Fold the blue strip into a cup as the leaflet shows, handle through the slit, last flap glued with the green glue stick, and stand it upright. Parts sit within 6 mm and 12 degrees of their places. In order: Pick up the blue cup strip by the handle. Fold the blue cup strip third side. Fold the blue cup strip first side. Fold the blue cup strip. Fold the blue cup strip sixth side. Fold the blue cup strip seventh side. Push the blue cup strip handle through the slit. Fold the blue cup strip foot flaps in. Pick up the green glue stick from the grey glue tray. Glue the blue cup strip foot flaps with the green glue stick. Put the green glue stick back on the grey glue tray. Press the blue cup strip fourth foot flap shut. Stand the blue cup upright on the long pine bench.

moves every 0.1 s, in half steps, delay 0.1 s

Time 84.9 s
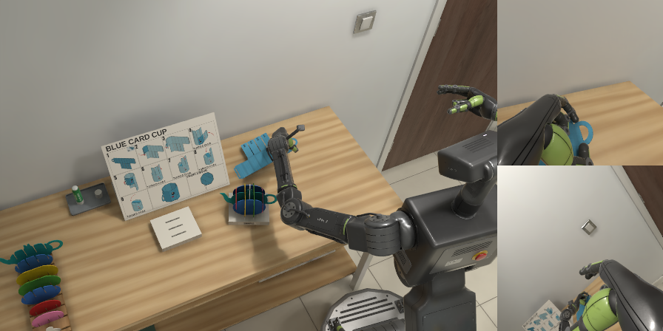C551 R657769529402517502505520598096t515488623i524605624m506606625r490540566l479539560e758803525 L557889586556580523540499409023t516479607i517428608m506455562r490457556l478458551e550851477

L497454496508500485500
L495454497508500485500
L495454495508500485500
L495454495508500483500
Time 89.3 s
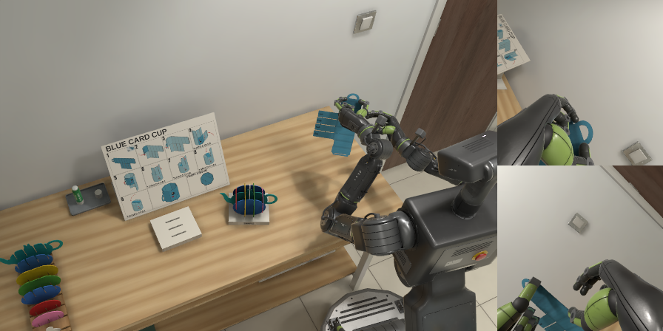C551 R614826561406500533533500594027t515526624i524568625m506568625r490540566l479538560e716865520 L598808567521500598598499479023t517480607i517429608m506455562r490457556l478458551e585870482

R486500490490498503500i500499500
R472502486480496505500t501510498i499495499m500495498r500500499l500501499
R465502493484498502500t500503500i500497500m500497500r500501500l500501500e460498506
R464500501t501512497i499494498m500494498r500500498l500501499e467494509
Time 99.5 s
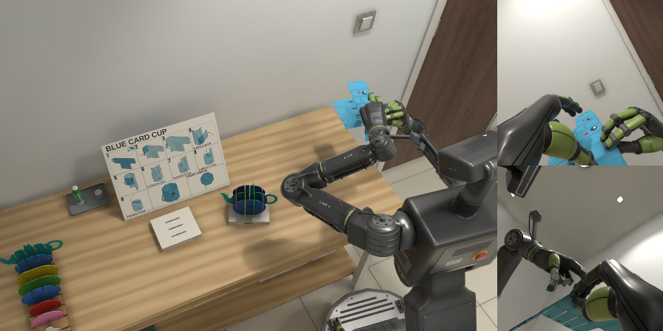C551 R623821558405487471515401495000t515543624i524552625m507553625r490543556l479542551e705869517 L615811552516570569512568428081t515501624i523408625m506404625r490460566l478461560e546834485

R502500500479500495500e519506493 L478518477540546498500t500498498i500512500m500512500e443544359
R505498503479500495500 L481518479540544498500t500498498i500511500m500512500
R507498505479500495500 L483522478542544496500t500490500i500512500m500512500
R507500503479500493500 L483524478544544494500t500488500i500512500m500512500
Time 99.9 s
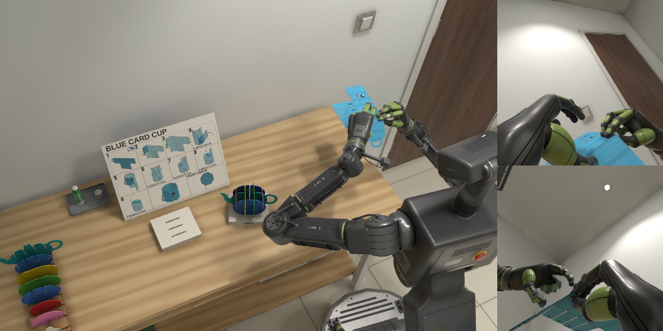C551 R623821559405486473511401511000t515543624i524552625m507553625r490543556l479542551e709870515 L611814547541548577493586450060t515495624i523422625m506418625r490460566l478461560e534844457

R507500503479500493500t508535480m498482489 L480528477548542493500t500489500i500506500m500512500
R507500503477500493500 L478530475551540491500t500490500i500504500m500505500
R507500505475500494500 L478532473553534490500t500489500m500504500
R507500503473500494500 L478530473553526490500t500499500i500503500
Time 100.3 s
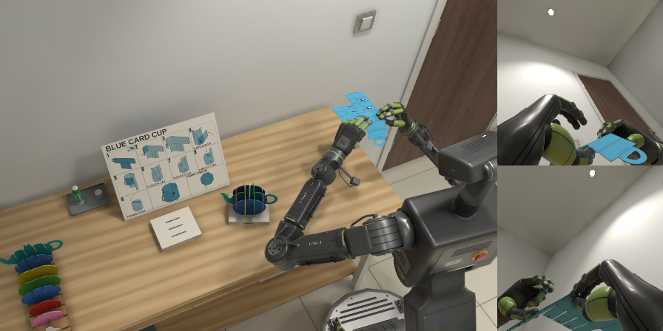C551 R624822560404487475506404527000t515543624i524552625m506553624r490543556l479542551e714871513 L608818542567518572488598486034t515482625i523432626m506432625r490460566l478461560e538856443

R507498503475500494500 L480530475553518492500t500493498i500505498m500506498r500500499l501499498
R507500503475500494500 L482530474556512494500t500497500i500501500m500501500r501500500l501500500
R505500503483500496500 L489526479556506496500t500488498i500503499m500504499r500500499l500500499
R502498500 L494524485554502498500t500499501i500497501m500498501r500500501l500500501
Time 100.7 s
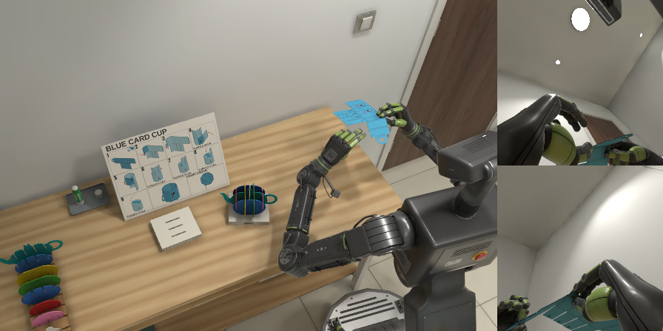C551 R624822561403487477501411546000t515542624i524552625m506553624r490543556l479542551e719872511 L603823535576486563495596528022t515474624i524437624m506436624r490460565l479461559e549868444

L503522495538502500500
L515518506520502501500m500497501
L531514516508500501500
L540510523
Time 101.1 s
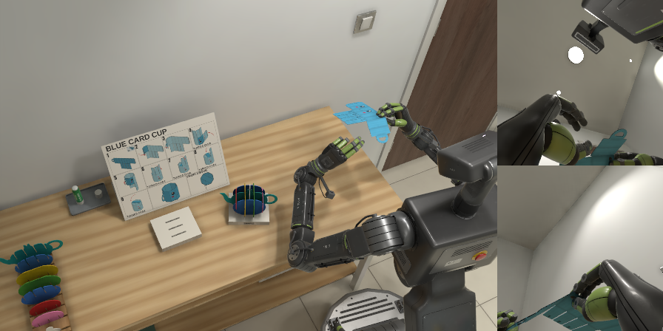C551 R624822562403487477500412548000t515542624i524552625m506553624r490543556l479542551e719872511 L603828534577468555496584554023t515472625i524434625m506434625r490460566l479461560e557872451

L529506516
L513502506
hold
hold
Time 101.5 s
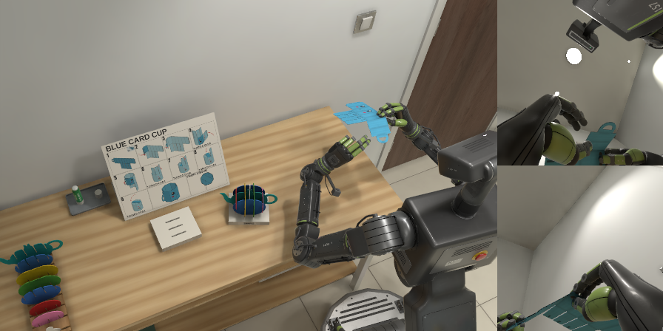C551 R625822562403487478501412548000t515542624i524552625m506553624r490543556l479542551e719872511 L609830538577467555496583555024t515473625i524434625m506434625r490460566l479461560e560873455

R502498498 L506488501492502497500t500498500i500501500m500501500
L515480506485502496500
L522480509490500497500
L524484513m500501500
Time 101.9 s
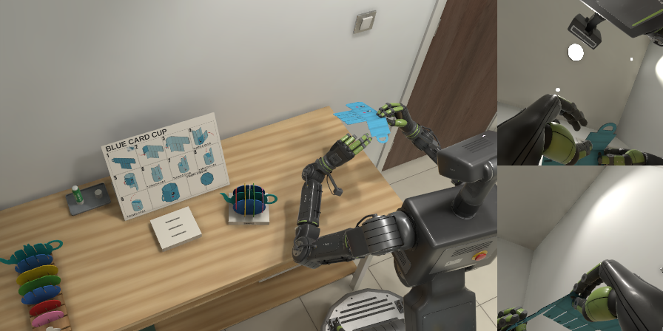C551 R625822561403487477501412548000t515542624i524552625m506553624r490543556l479542551e719872511 L610828538577469556498587550022t515471625i523435625m506434625r490460566l479461560e560873455

L525488517
L523490517
L515492508
hold
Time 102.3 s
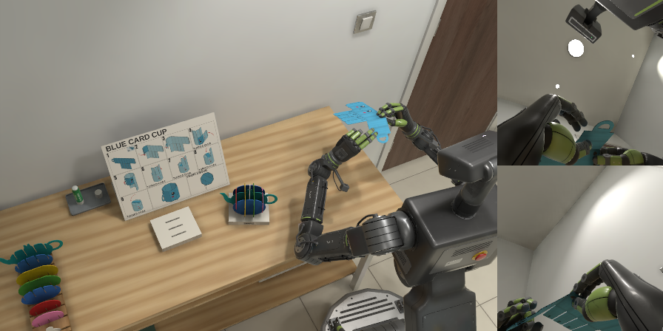C551 R625822562403487478501412548000t515542624i524552625m506553624r490543556l479542551e719872511 L615825542576470557498587549021t515471625i523435625m506435625r490460566l479461560e563874458

hold
Lt500494500i500505500m500505500
hold
Lt500494500i500505500m500505500
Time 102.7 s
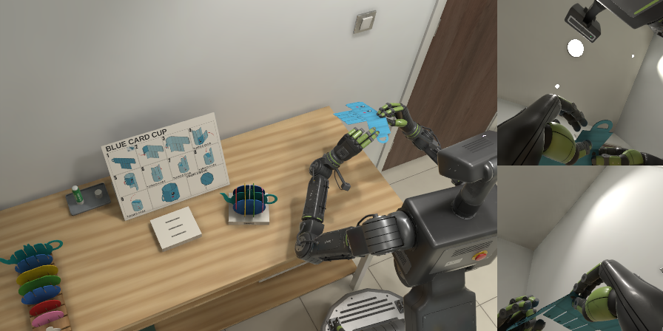C551 R625822561403487477501412548000t515542624i524552625m506553624r490543556l479542551e719872511 L616825542576470557498587549019t515470625i524436626m506436625r490460566l479461560e563874459

Lt499495500i500505500m500505500
Lt499495500i500505500m500505500
Lt500495500i500506500m500505500
Lt500494500i500506500m500505500
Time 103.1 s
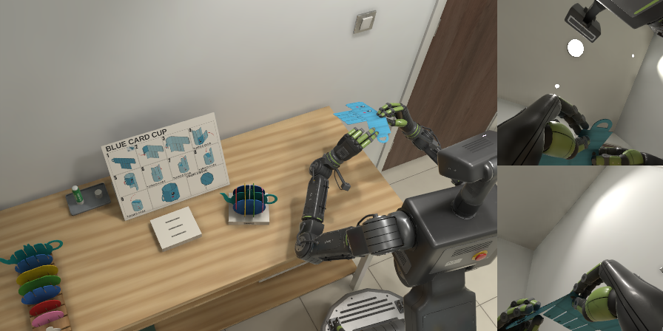C551 R625822561403487478501412548000t515542624i524552625m506553624r490543556l479542551e719872511 L616825542576470557498587549004t515463625i524443626m506443626r490460566l479461560e563874459

Rt507534480i494481490m499483490 Lt500498500i500503500m500501500
Lt502484494i498507497m500506496r500500498l500500499
Lt504470485i497513493m499513492r500500497l500500497
Lt505462477i496518490m498517489l501500497
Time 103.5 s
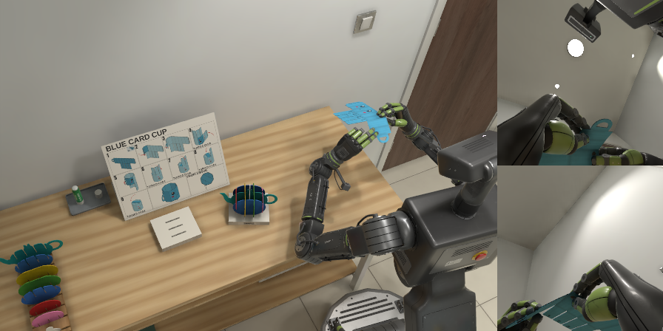C551 R625822561403487477501412548000t515543624i524552625m506553625r490543556l479542551e719872511 L615825542576470557498587549000t515459625i524447626m506446625r490460566l479461560e563874459

L502498498t505464479r500500497
Li496519491m498518490r500500497l501499498
Li498520490l501500498
Lr500500497l500500498
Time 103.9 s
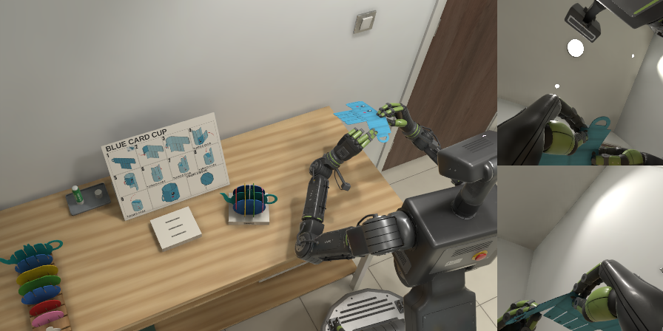C551 R625822561403487478501412548000t515543624i524552625m506553625r490543556l479542551e719872511 L616825542576470557498587549000t515456624i521446625m507447625r490460562l479461556e563874459

Ll500500498
hold
Rt505527487i495486493m499487493 Li495519491r500499497l500499498
Rt502509497i498495498m500495498
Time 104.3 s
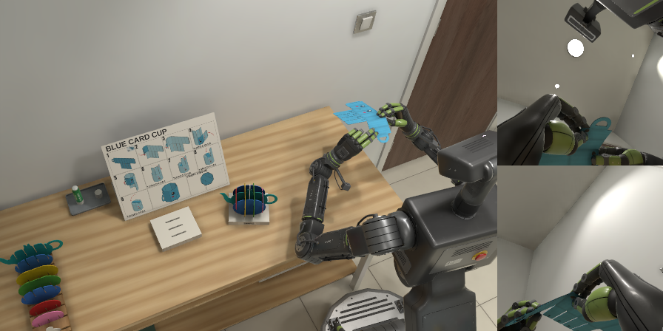C551 R625822561403487477501412548000t515543624i524551625m506553625r490543556l479542551e719872511 L616825542576470557498587549000t515457624i524446625m506447625r490460559l479460554e563874459

Rt500499500i501501500m500501500
Rt501497500i504502500m500503500 Lm499518489r500499499l500499499
Rt500496500i502505500m500505500
Rt500491500i501511500m500510500r500498504l500499504
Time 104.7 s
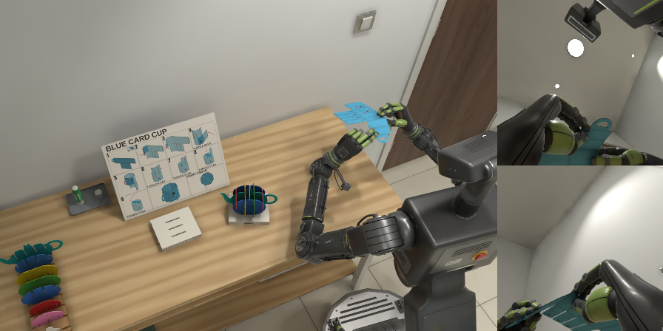C551 R625822561403487478501412548000t515540624i524554625m507555625r490543556l479542551e719872511 L616825542576470557498587549000t515457624i525447625m506447625r490459557l478459552e563874459

Rt500491500i500509500m500507500r500499503l500499503 Lr499499499l500499499
Rt500494500i499505500m500503500r500498507l501498506
Rt500498500r500499504l500499503
Rl500500503
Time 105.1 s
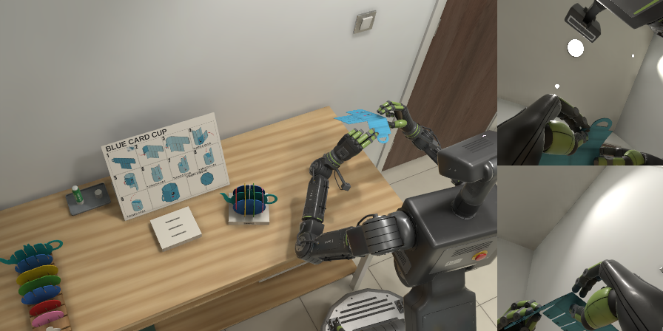C551 R625822561403487478501412548017t515531624i524563625m507563625r490541560l479540554e719872511 L616825542576470557498587549000t515457624i525447625m506447625r490458556l478458551e563874459

R504498497t500494500i500506500m500506500r500500502l500500502
R516500502t500482500i500518500m500518500r500500502
R531502506t500471500i500527500m500524501r500500502
R542502508t500475500i500524500m500525500r500500502l500500501
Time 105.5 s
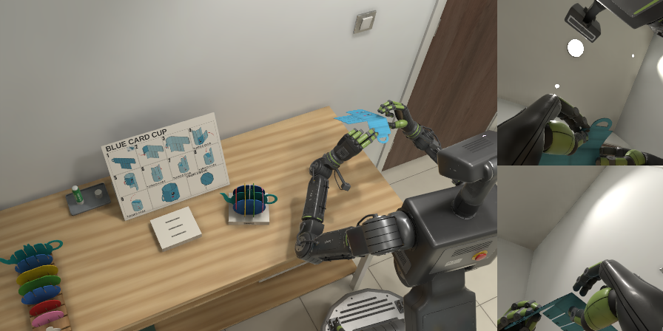C551 R626822562403487478501412548030t515524624i524570625m507569625r490540564l479540558e720872511 L616825542576470557498587549000t515457624i525447625m506447625r490458556l478458551e563874459

R543502506498498498500 L500498502
R530496500491498495500e530496496 L498492514
R515490494483498492500l501499501 L496486527
R505486491478496489500 L495484533
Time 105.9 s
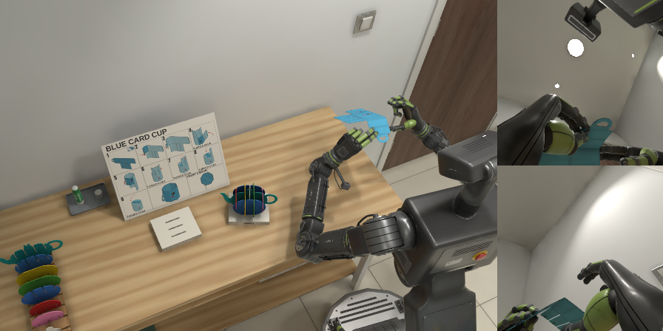C551 R634823563403488477499414551079t515500624i524594626m507594625r490540566l478540559e727871510 L615825544576470557498587549000t515457624i525447625m506447625r490458556l478458551e563873460

R505486491478496489500 L495484535
R505486491478496489500 L495484535498498500500
R506486489478496489500 L494484531
R506486489478498489500 L496488517
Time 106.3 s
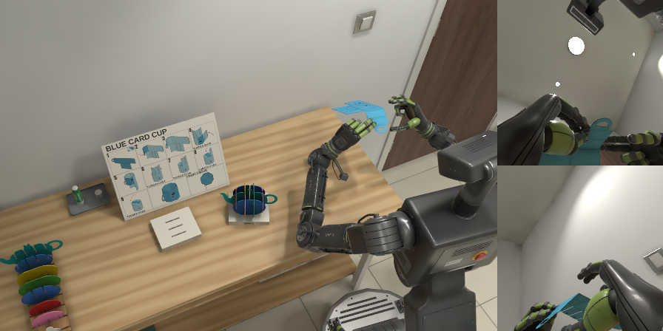C551 R635820562403492476490424564080t515499624i524594626m507594625r490540566l479539560e736867511 L614822552576470557498588548000t515457624i525447625m506447625r490458556l478458551e564870468

R504486489478498489500
R504484489478496489500
R504484489478496489500
R505486491478496489500
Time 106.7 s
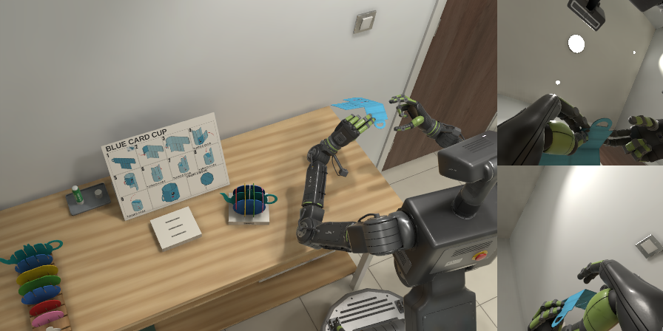C551 R636818560403496475483437576080t515499624i524594626m507594625r490540566l479539560e745859513 L614820555576471558498588548000t515457624i525447625m506447625r490458556l478458551e564869470

R505486491478496489500
R505486491478498489500
R501486490480498491500
R486492488487498494500
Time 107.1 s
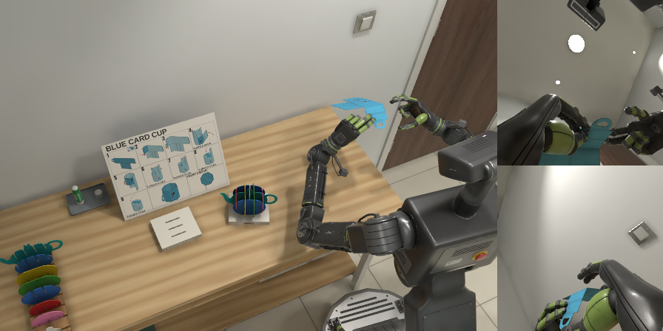C551 R637815558404499473477452585080t515499624i524594626m507594625r490540566l479539560e753848517 L614820555576471558498588548000t515457624i525447625m506447625r490458556l478458551e564869470

R468498487
R460500486
R460500488 L498498498
R471506492
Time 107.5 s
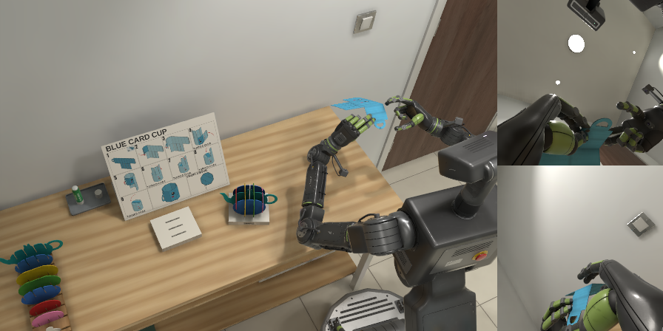C551 R632815556404500472475458587080t515499624i524594626m507594625r490540566l479539560e751845520 L614820555576471558498588548000t515457624i525447625m506447625r490458556l478458551e564869470

R480512499
R490514503
R497514505 Li494519490r500499500
R499514506
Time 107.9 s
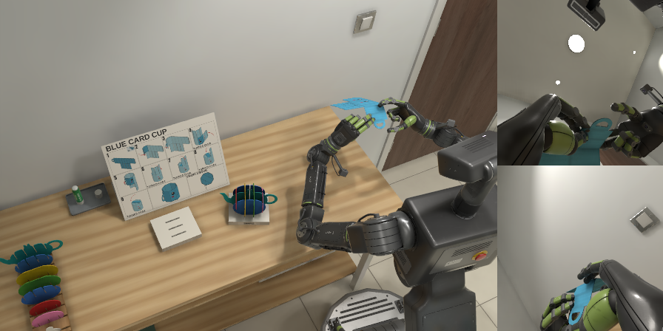C551 R627817556404500472475458587080t515499624i524594626m507594625r490540566l479539560e746848521 L614820555576471558498588548000t515457624i525447625m506447625r490458556l478458551e564869470

R499516504
R498516502m499500500
R500514498
R500508498
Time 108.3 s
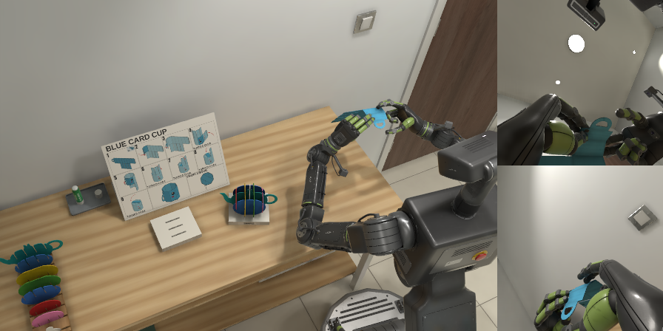C551 R627821557404500472475458587080t515499624i524594626m507594625r490540566l479539560e745850520 L614821555576471558497588548000t515457624i523447625m506447625r490457556l478458551e564869470

hold
Rm500499501 L500498498
hold
hold
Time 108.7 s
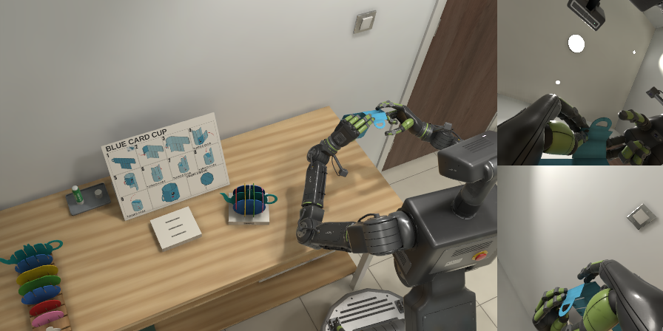C551 R627822557404500472475458587080t515499624i524594626m506594625r490540566l479539560e745851520 L614821555576471558497588548000t515457624i523447625m506447625r490457556l478458551e564869470

R499506490495502505500
R498512484491504507500
R500514484493502505500m499499499
R502510484
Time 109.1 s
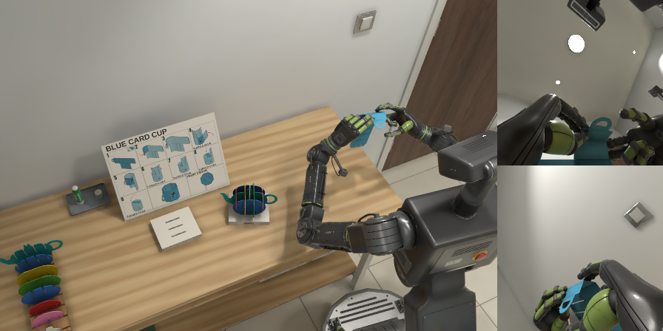C551 R626824556404496474477460589080t515499624i524594626m506594626r490540566l479539560e744855517 L614821555576471558497588548000t515457624i523447625m506447625r490457556l478458551e564869470

R502508488
R503506490m500499500
Ri500499500
R499498496
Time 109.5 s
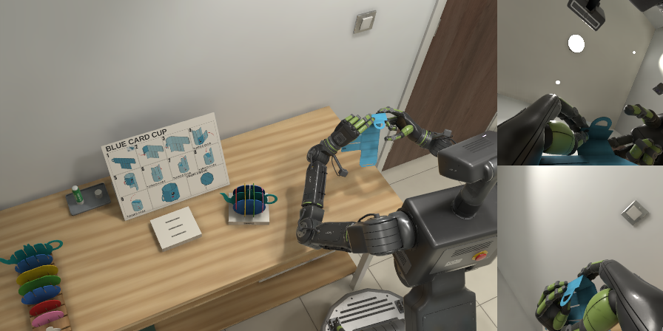C551 R627826554404495474478461589080t515499624i524595625m506594625r490540566l479539560e744858515 L614821555576471558498588548000t515457624i523447625m506447625r490457556l478458551e564869470

R497492507i500497500 Lt504466480
R494486515
R493484523504500501500
R492482525511500504500m501500500
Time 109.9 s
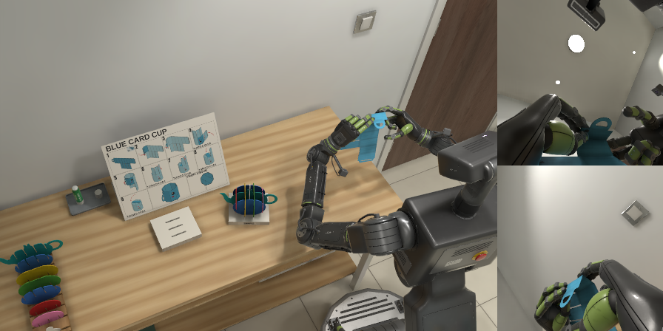C551 R626825556404495474477461589079t515499624i524593625m506594625r490540566l479539560e744857516 L614820555576471558498588548000t515457624i523447625m506447625r490457556l478458551e564869470

R489474520529502508500i500501500
R488466512544504512500
R492470501532502510500e461524498
R499476492
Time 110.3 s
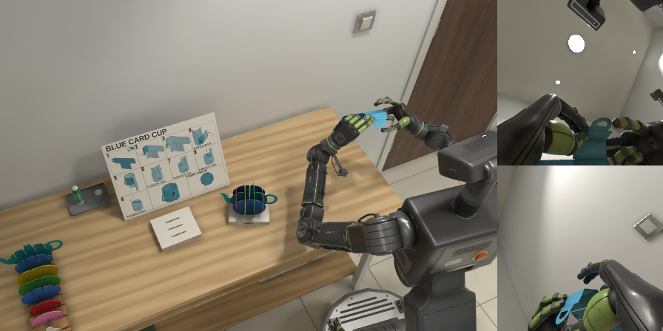C551 R624820560404495474481443580079t515499624i524594625m507593625r490540566l479539560e737859518 L614821555576471558498588548000t515457624i523447625m506447625r490457556l478458551e564869470

R503478490
R505476491
R503476495
R502478498
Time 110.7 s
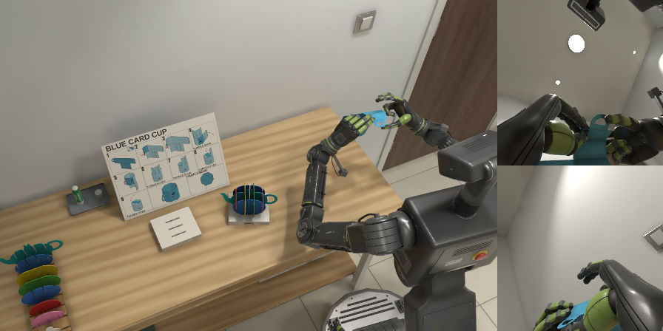C551 R624815559404495473482439577079t515499624i524594625m507593625r490540566l479539560e736859519 L614820555576470558498588548000t515457624i523447625m506447625r490457556l478458551e564869470

R500478502t500501500
R499478504
R497480508
R497482510
